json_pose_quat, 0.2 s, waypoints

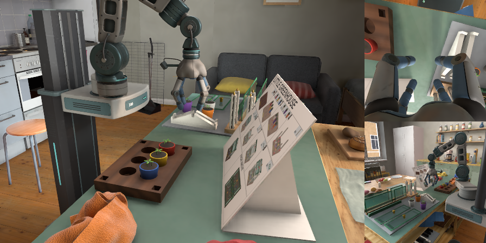R 449 -48 935, 2 -1 -100, 52 86 0, 70, tips 0 -45 158, 44 0 157, 0 44 157, -45 0 157. Base. Camera 795 -989 1234, -35 87 -35, 93 38 1
{"arm": {"position": [0.449, -0.048, 0.935], "rotation": [0.012, 0.268, 0.963, -0.002], "gripper": 0.070, "thumb": [0.000, -0.045, 0.158], "index": [0.044, 0.000, 0.157], "middle": [0.000, 0.044, 0.157], "ring": [-0.045, 0.000, 0.157]}, "base": [0.000, 0.000, 0.000]}

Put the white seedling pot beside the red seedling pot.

{"arm": {"position": [0.447, 0.009, 0.934], "rotation": [0.006, 0.271, 0.962, 0.003], "index": [0.045, 0.000, 0.157], "middle": [0.000, 0.045, 0.157]}}
